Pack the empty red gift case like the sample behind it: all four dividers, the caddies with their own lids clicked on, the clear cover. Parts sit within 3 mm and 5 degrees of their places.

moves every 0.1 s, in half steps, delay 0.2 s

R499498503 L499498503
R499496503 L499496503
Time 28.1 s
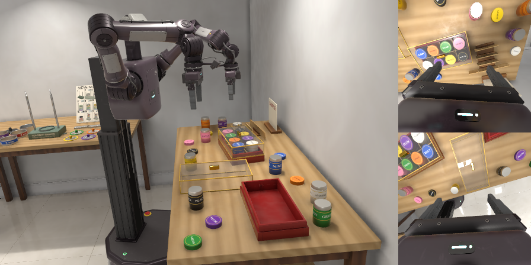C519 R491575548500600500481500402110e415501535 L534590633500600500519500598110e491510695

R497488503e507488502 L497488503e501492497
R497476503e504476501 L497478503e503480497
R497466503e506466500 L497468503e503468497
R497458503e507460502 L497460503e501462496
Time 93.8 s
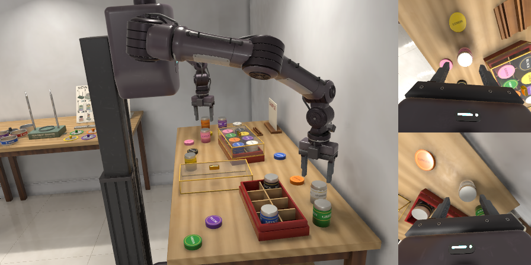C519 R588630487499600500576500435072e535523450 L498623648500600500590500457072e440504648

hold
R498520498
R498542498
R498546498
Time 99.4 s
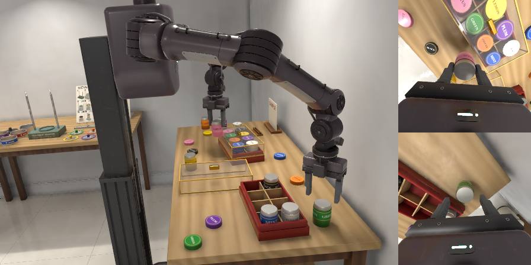C519 R581630457500600500576500435072e527518426 L512613590500600500585500448051e478514648

L528498375498506500500e633508399
L528498377500506500500e626488385
L528498377500506500500e607484377
L528498377500506498500e586480373
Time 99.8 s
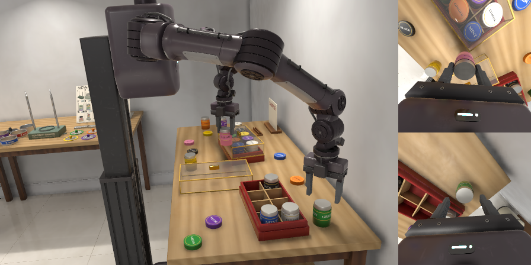C519 R581630457500600500576500435072e527518426 L520613563500600500583500444051e509519631

L528498377498508498500e564490373
L528498377498508500500e545506379
L528500379498506500500e532508378
L528502379498506498500e521510379
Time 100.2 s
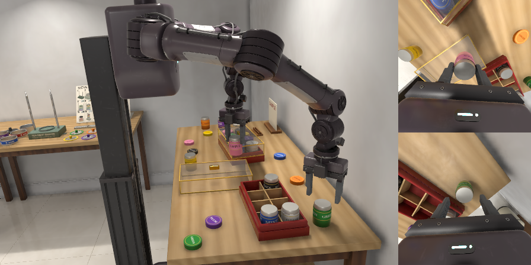C519 R581630457500600501576500435072e527518426 L527613535500600501580500440051e529515603

L527506383500506498500
L521518406500506500500
L516526434
L507516469
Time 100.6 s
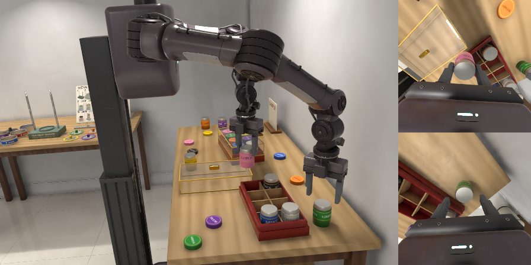C519 R581630457500600501576500435072e527518426 L534614508500600501577500437051e534518576

L499504494498500498500
hold
hold
hold
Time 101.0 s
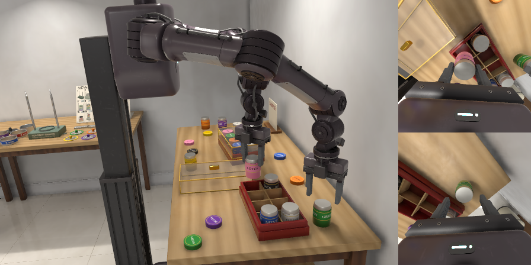C519 R581630457500600501576500435072e527518426 L536618499500600500576500435051e533520567

hold
L498498504
hold
hold
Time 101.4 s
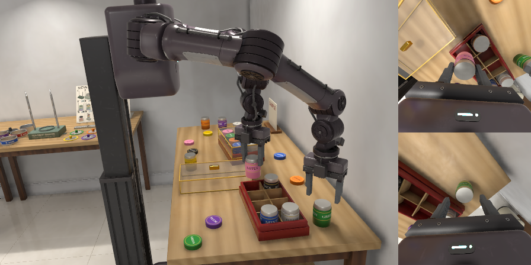C519 R581630457500600501576500435072e527518426 L536618499500600500576500435051e533520567

hold
hold
L496500502
R498504502 L496514502
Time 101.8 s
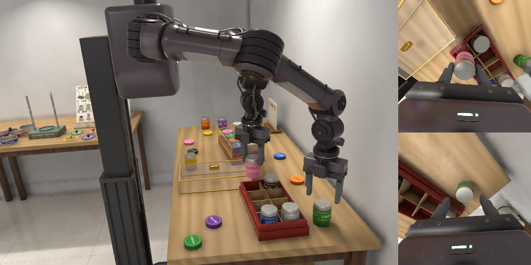C519 R581630457500600501576500435072e527518426 L536618500500600500576500435051e533520567

R498514502 L496542502500502500500
R498522504 L498562502
R498524504 L498572502
R498522502 L498564502
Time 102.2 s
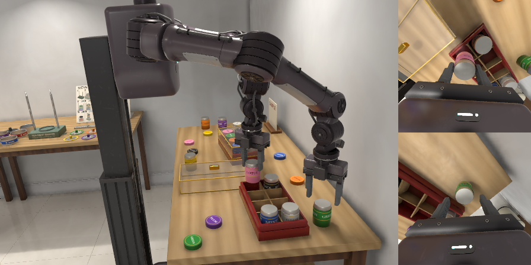C519 R581632457500600501576500435072e527519427 L536624500500600500576500435051e532523566

R498518502 L498548502
R496518502 L498530502
R496518500 L496514500
R498514500500500500460 L496504502500500500513
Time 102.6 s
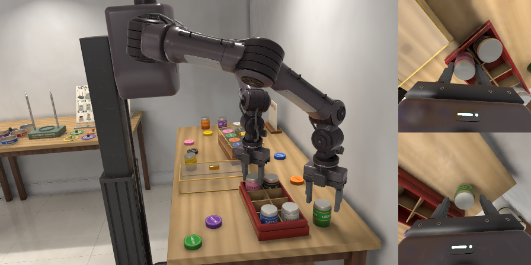C519 R582638458500600501576501435072e528523429 L536637500500600500576500435051e530531564

R498506502500500500460
R498498502498500498460
hold
R498496502500500500500
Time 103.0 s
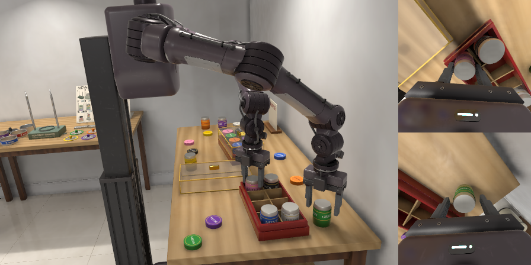C519 R582641457500600500576500435072e528525431 L536638500500600500576500435059e529532563

R496498502500500500460
R496498502500500500490
R496498502500500500490
R496480502500500500490 L498480502
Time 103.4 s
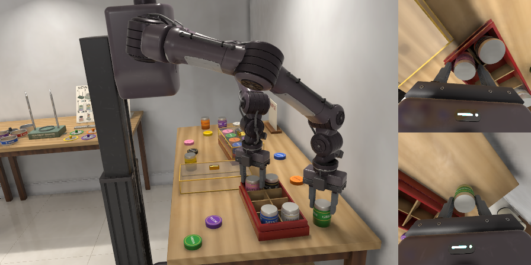C519 R582640457500600500576500435050e528525431 L536639500500600500576500435064e529532563

R496450502 L496448504e511470511
R485424509 L487434529500498500508e518458536
R462412522e486446463 L470442567500494500500
R437422536 L457462599500490500500
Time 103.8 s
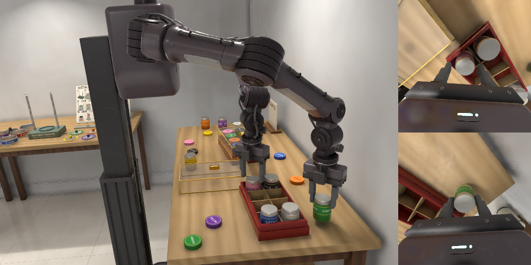C519 R581633458500600500576500435050e527522428 L536631500500600500576500435064e530529565

R416448550 L452478609500488500500
R405474555 L452490611500488500500
R401488556 L452496609500490500500
R401494556e498504498 L452500609500490502500
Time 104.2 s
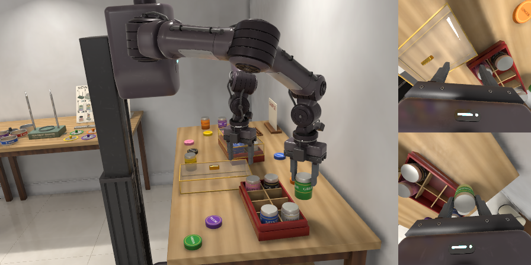C519 R566619466501600500576499435050e523513419 L527624521500600500581500441072e532523584

R401494556e502506504 L452500609500490502500
R411494553e507510511 L452500609502490500500
R428496543e509508511 L452500609500488500500e441480600
R452496527e507504509 L454500611500488500500
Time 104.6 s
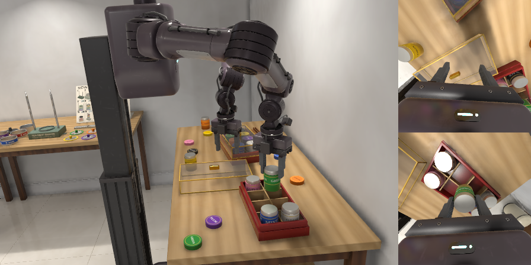C519 R545618478500600500576500435050e522513417 L517624545500600500585500447072e525521608

R479496512 L452500609500490500500e400486608
L452500607500490500500e374494607
L452500609502490500500
L452498609502488500500
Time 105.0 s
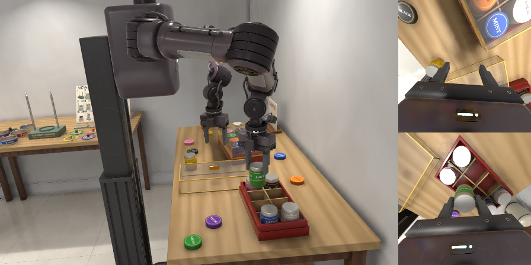C519 R537618483500600500576500435050e523515419 L507624569500600500589500455072e508517632

L452498607500488500500
R498500498 L452500607500488500500
L452500609500490500500e338472510
L452500611502490500500e361464493
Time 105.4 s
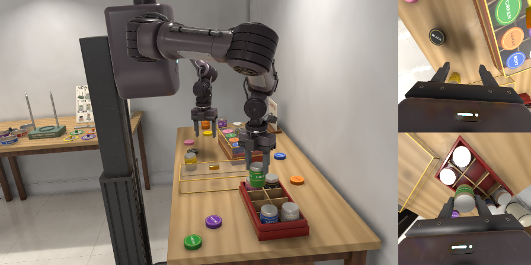C519 R537618483500600500576500435050e523515419 L497624593500600500593500463072e473513649

L452498611502490500500
L454502607500488500500
L454508607500488500500
L454522603502490500500e458484484
